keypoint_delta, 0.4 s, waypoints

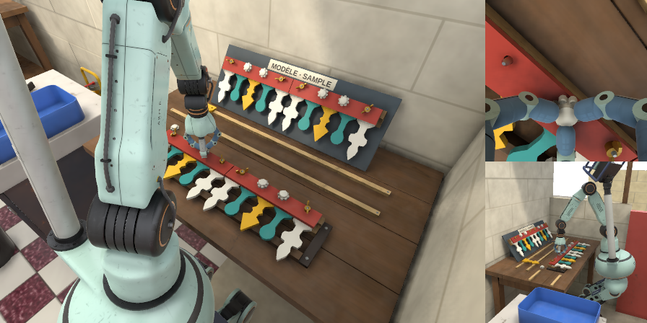R -135 630 668, 0 100 -1, 93 0 -38, 17, tips 0 -16 131, 15 8 132, -15 8 132. Base. Camera 676, -1 71 70, 100 2 0

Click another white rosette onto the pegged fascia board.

R501499500492500502504500498t500496501i503502500m497502500 B500500500
